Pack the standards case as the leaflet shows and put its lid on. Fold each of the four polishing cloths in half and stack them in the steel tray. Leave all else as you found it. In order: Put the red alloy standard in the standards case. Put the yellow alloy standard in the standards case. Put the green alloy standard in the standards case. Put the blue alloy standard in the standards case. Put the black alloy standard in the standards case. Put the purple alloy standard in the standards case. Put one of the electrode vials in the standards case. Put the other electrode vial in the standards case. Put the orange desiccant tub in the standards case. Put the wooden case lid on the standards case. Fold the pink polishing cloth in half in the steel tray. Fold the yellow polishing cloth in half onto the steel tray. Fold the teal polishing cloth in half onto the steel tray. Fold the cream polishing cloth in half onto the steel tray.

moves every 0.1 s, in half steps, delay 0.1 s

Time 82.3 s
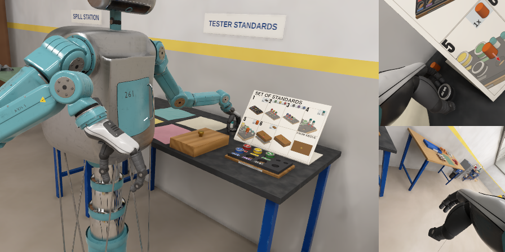C517 R469575396500600500596500471056t515511625i521582625m504582625e382562404 L572624661500600500424500435053t516487625i522419625m504419626e489573612

Lt499496500i500505500m500506500
Lt499496500i500505500m500506500
Lt500496500i500505500m500506500
Lt500495500i500505500m500506500
Lt500495500i500505500m500506500
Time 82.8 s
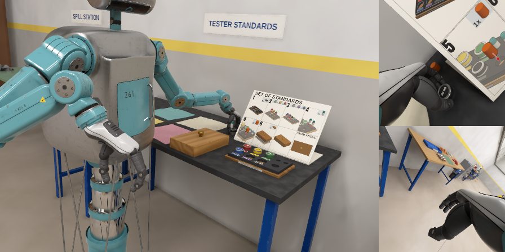C517 R469575396500600500596500471056t515511625i521582625m504582625e382562404 L572624661500600500424500435039t515481625i522427625m504428626e489573612

Lt500499500i500505500m500506500
L500502500t500497499i500501500m500501499
Lt501491498i499504499m500502499
Lt501484497i499507498m500503498
Lt501482496i499510497m500506498
L500500500
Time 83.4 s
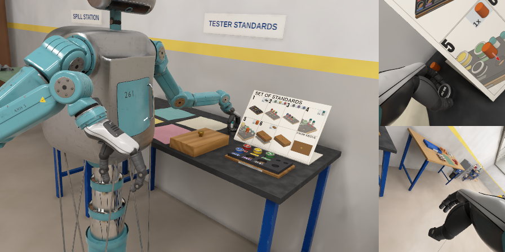C517 R469575396500600500596500471056t515511625i521582625m504582625e382562404 L572625661500600500424500435033t515479624i521430625m504431625e489573612

Lt501483496i500510498
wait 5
L502500502
hold
hold
hold
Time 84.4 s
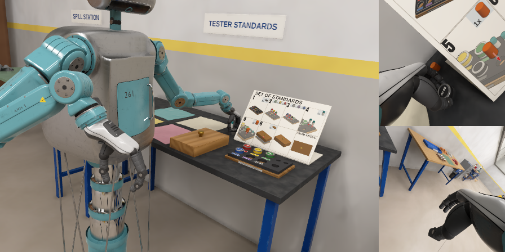C517 R469575396500600500596500471056t515511625i521582625m504582625e382562404 L572625661500600500424500435032t515478624i522430625m504431625e490573612

L498482500
L494462499
L490442497
L487432490
L479436475500504500500
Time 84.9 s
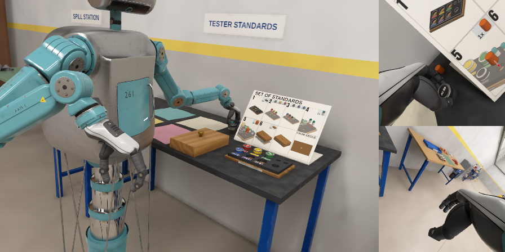C517 R469575396500600500596500471056t515511625i521582625m504582625e382562404 L571615661500600500424500434032t515478624i522430625m504431625e487573613

L470450460500508500500
L462462445500512500500e452516501
L459468437498514500500
L457472435498514502500
L457472435500514502500
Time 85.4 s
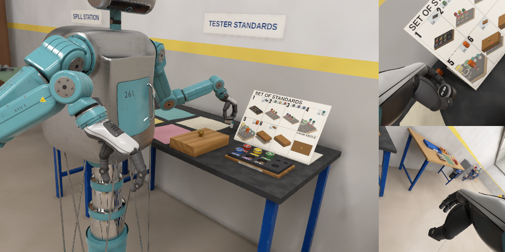C517 R469575396500600500596500471056t515511625i521582625m504582625e382561404 L562603648501600500419501442032t515478624i522430625m504431625e476576614

L463474433500514502500
L472478430498514500500
L492488429498512500500
L512498427500512502500
L529502425500510502500
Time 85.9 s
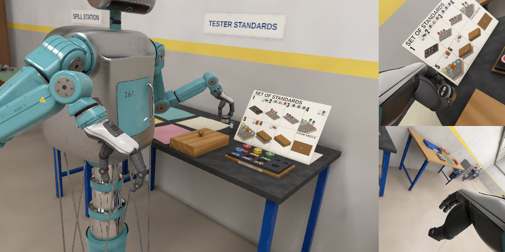C517 R469575396500600500596500471056t515511625i521582625m504582625e382561404 L555598629501600500412501452032t515478624i522430625m504431625e468580610

L537502424498510500500
L537504424498510500500
L537506426500510500500
L537506426500510500500
L537504424498510500500
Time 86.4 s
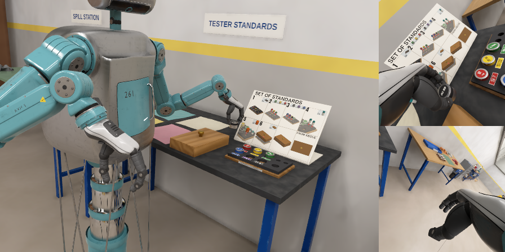C517 R469575396500600500596500471056t515511625i521582625m504582625e382561404 L565599609500600501408500460032t515478624i522430625m504431625e476582605

L535504423498510500500
L535504425500510500500
L537504426500510500500
L537504424498510500500
L537506424498510500500
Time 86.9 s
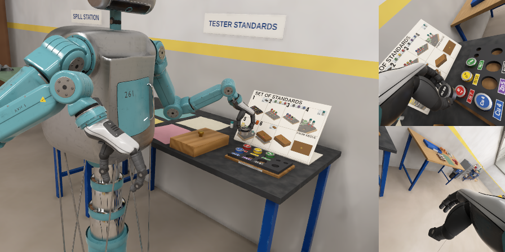C517 R469575396500600500596500471056t515511625i521582625m504582625e382561404 L575601588500600500405500469032t515478624i522430625m504431625e487583598

L535504425500510498500
L535504425500510498500
L537504426500510500500
L537504424498510500500
L534506427498510500500
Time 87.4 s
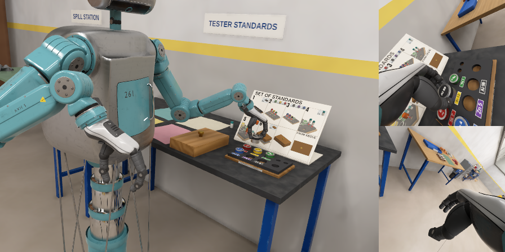C517 R469575396500600500596500471056t515511625i521582625m504582625e382561404 L585602568500600500402500478032t515478624i522430625m504431625e497582587

L527520439500508500500
L521534456500506498500
L513546475i499511497
L505552491
L500546498
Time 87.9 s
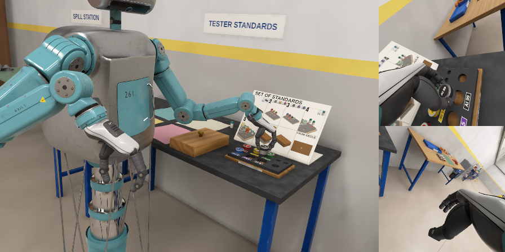C517 R469575396500600500596500471056t515511625i521582625m504582625e382561404 L591610556500600500401500483032t515478624i521430625m504431625e502581579

L500532500
L500516500
L498506500
hold
hold
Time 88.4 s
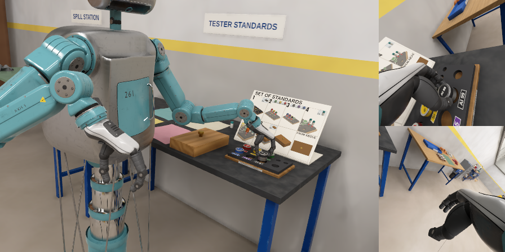C517 R469575396500600500596500471056t515511625i521582625m504582625e382561404 L591617555500600500401500483032t515478624i521430625m504431625e500583578

hold
L500502498
L500504498
L498506498t500484496
L498510498
L500512500
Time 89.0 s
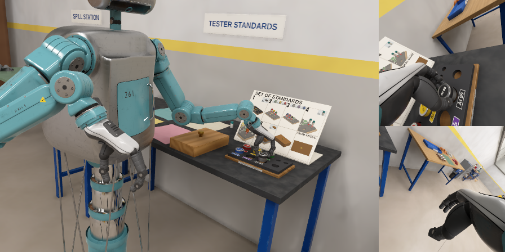C517 R469575396500600500596500471056t515511625i521582625m504582625e382561404 L591618555500600500401500483032t515478624i521430625m504431625e500583578

L500510500
L500510500
L500510500
L500506500
L500504500
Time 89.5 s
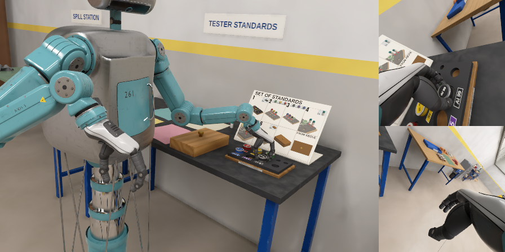C517 R469575396500600500596500471056t515511625i521582625m504582625e382561404 L591621555500600500401500483032t514478624i521430625m504431625e499583578

hold
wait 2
Lt501492499i500505499m500503499
Lt501500500i500501500m500501500
Lt500501500i500499500m500499500
Lt500501500i500498500m500498500
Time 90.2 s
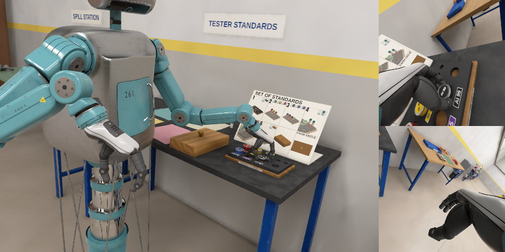C517 R469575396500600500596500471056t515511625i521582625m504582625e382561404 L591621555500600500401500483034t515479624i521430625m504431625e499583577

Lt500501500i500497500m500497500
Lt500502500i500497500m500497500
Lt500508500i500492500m500490500
Li500492500
Lt500505500m500493500
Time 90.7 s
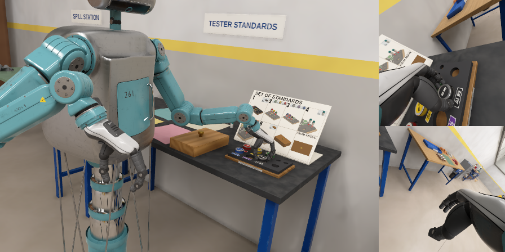C517 R469575396500600500596500471056t515511625i521582625m504582625e382561404 L591621555500600500401500483042t514483624i521425625m504426626e499583577

hold
Lt501500500
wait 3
L500484500
L500466500
L498444500
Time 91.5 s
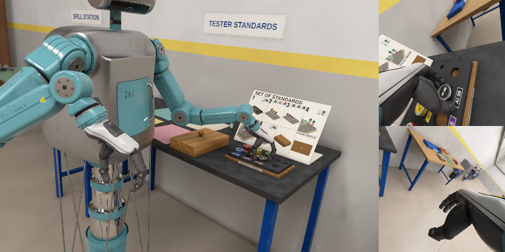C517 R469575396500600500596500471056t515511625i521582625m504582625e382561404 L591620555500600500401500483054t515488624i522419625m504419626e499583578

L494432499
L486430502500504500500e512492516
L473436503500508502500e503494523
L457446505500510502500
L445452506500514500500
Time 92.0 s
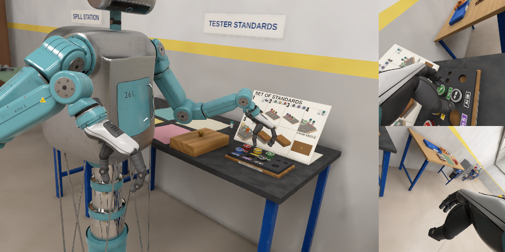C517 R469575396500600500596500471056t515511625i521582625m504582625e382562404 L588603555501600499401500486054t515488624i522419625m504419626e501582581

L439458505500516500500
L437458507502516502500
L435458507502516502500
L435460507500516502500
L435458507500516502500
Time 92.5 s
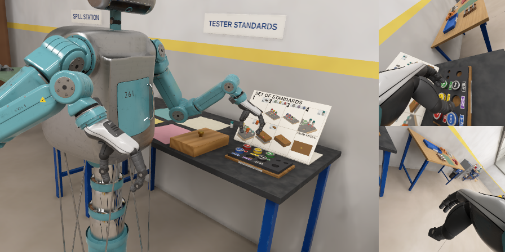C517 R469575396500600500596500471056t515511625i521582625m504582625e382562404 L571591557501600500400501500054t515488624i522419625m504419626e495583588

L435458507500516502500
L435458507500516502500
L435458507500516502500e492490533
L437458507500516502500e498478554
L441460507500516502500e501470559
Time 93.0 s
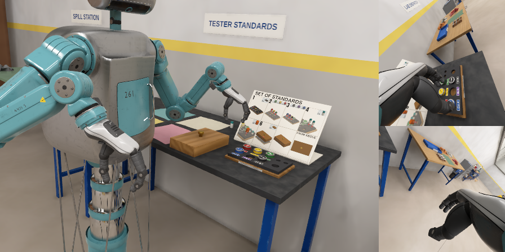C517 R469575396500600500596500471056t515511625i521582625m504582625e382562404 L553579558501600500401501515054t515488624i521419625m504419626e491583595

L461474506500510502500e504480537
Le503492512
L498500500
hold
L500500500
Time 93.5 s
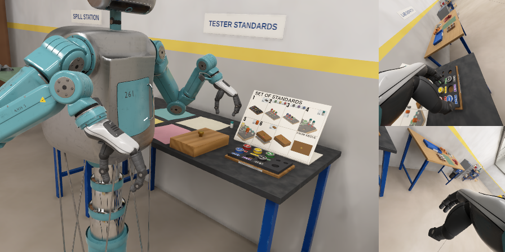C517 R469575396500600500596500471056t515511625i521582625m504582625e382562404 L545574559500600500403500522054t515488624i521419625m504419626e491578603

hold
hold
B501499504
B503496511
B506492518
B508489526
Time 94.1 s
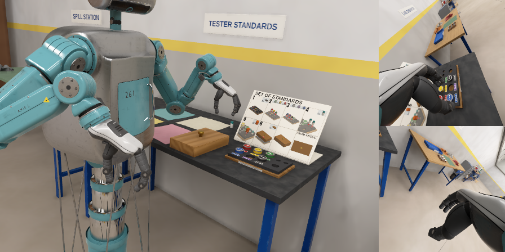C517 R472575396500600500596500473056t515511625i521582625m504582625e384562402 L544574561500600500402500520054t515488624i521419625m504419626e490578603

B510486533
B512484540
B514481546
B516478552
B518476558
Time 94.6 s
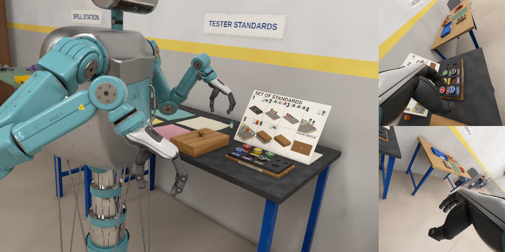C517 R492575393500600500599500488056t515511625i521582625m504582625e403561387 L539574567500600500400500505054t515488624i521419625m504419626e480578601

B520475563
B521473568
B522471571
B523470574
B525469577
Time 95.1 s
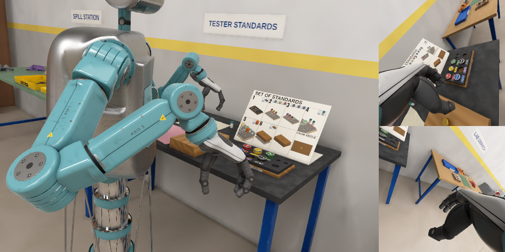C517 R528575395500600500599500514056t515511625i521582625m504582625e442561367 L529573575500600500402500479054t515488624i521419625m504419626e463578593

B525468579
B525468581
B526468581
B526468580
B525468579
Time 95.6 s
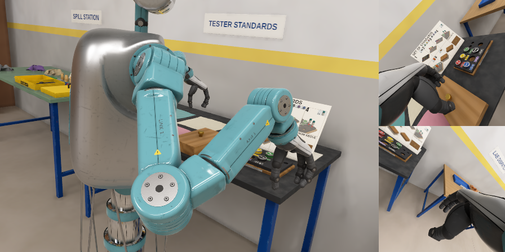C517 R569575410500600500590500544056t515511625i521582625m504582625e495561357 L514573582500600500413500450054t515488624i521419625m504419626e446578579

B524469578
B524470576
B523471573
B522472569
B520474564
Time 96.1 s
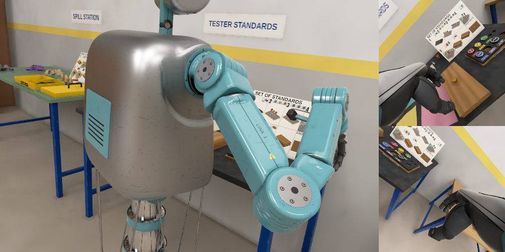C517 R601575436500600500573500568056t515511625i521582625m504582625e547561363 L498573583500600500432500427054t515488624i521419625m504419626e434578560

B518476559
B516478554
B515480548
B513482542
B510485535
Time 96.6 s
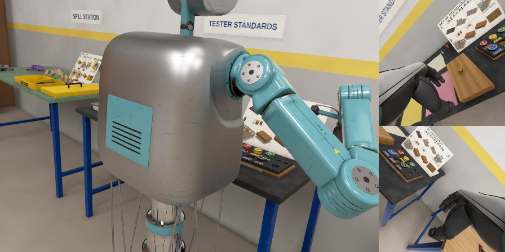C517 R619575459500600500557500582056t515511625i521582625m504582625e583561378 L487573581500600500449500414054t515488624i521419625m504419626e429578545

B508489528
B506492521
B504494514
B502497506
B499498504
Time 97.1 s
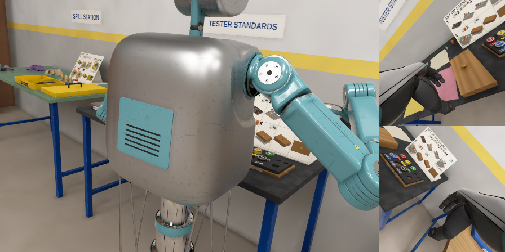C517 R625575470500600500549500587056t515511625i521582625m504582625e598561387 L483574580500600500457500410054t515488624i521419625m504419626e428578537

B496497509
B494494517
B492490525
B489487532
B486484539
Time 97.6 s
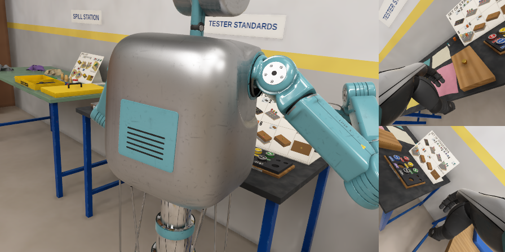C517 R625575473500600500544500590056t515511625i521582625m504582625e602562388 L476574575500600500462500407054t515488624i521419625m504419626e425578530

B484481546
B483479552
B481477557
B479475563
B477472568
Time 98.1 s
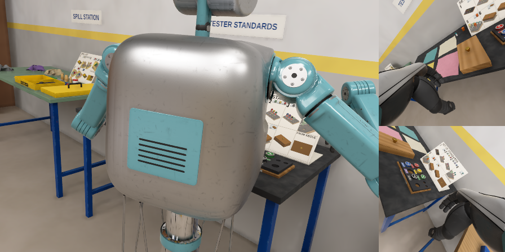C517 R624575483500600500525500597056t515511625i521582625m504582625e617561395 L458574553500600500481500402054t515488624i521419625m504419626e417578502

B476471571
B476470574
B475468577
B474467579
B474467580
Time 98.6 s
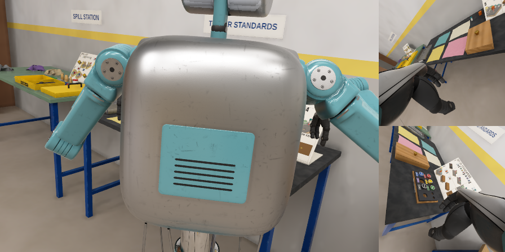C517 R619575497500600500497500600056t515511625i521582625m504582625e637561411 L440574517500600500510500401054t515488624i521419625m504419626e415578457

B474467581
B473467580
B474468579
B475468577
B475469575
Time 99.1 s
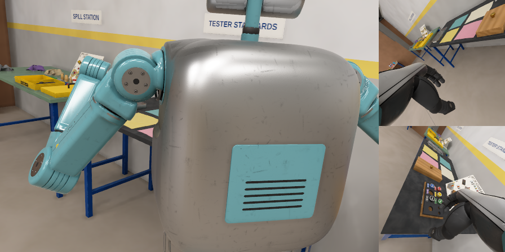C517 R609575510500600500466500594056t515511625i521582625m504582625e653561434 L433573473500600500540500408054t515488624i521419625m504419626e428578409

B476471572
B478473568
B479474563
B480476558
B482479553
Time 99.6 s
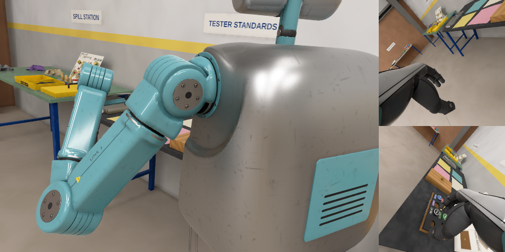C517 R598575518500600500442500582056t515511625i521582625m504582625e661561457 L438574437500600500563500422054t515488624i521419625m504419626e451578372

B485482546
B487485540
B489487533
B491490526
B493493518
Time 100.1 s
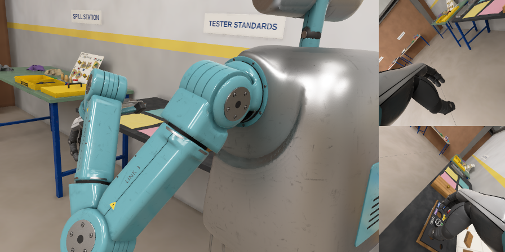C517 R590575521500600500430500571056t515511625i521582625m504582625e662561472 L445573416500600500575500433054t515488624i521419625m504419626e470578352

B496496510
hold
hold
hold
hold
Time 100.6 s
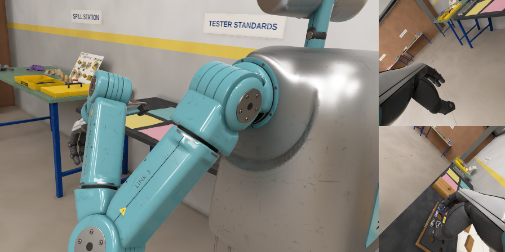C517 R589575522500600500428500570056t515511625i521582625m504582625e662562475 L446574412500600500576500435054t515488624i521419625m504419626e474578349

hold
R502500500
R508504503500496498500
R515508508498492496500
R527512513497488494500
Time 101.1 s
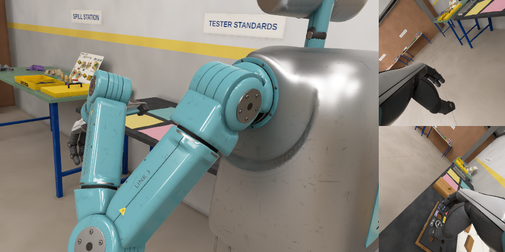C517 R590576522501600500427501568056t515511625i521582625m504582625e663562475 L446574412500600500576500435054t515488624i521419625m504419626e474578349

R538516518497484494500
R548520522497480494500e516488484
R558520525499478494500e520484482
R565518528500474496500e522482480
R573514530502472498500e522482480
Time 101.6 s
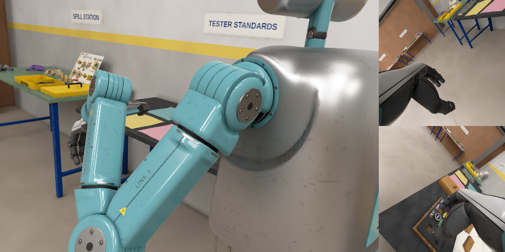C517 R603580528507600498416507554056t515511625i521582625m504582625e666559471 L446574412500600500576500435054t515488624i521419625m504419626e474578348

R581510533508472501500e523478478
R589506534512472501500e523476476
R593498535518474504500e523474476
R595492535522476504500e523472476
R597486535528478505500e523470478
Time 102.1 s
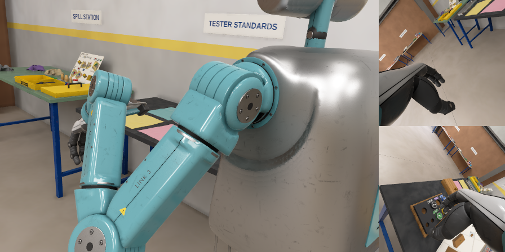C517 R626582537503599510405500531056t515511625i521582625m504582625e672553465 L446574412500600500576500435054t515488624i521419625m504419626e474578348

R597478535532480506500e520470480
R595472535534484504500e516474482
R589468532534488500500e514474485
R583466528534492498500e514474485
R574466523532494498500e514472485
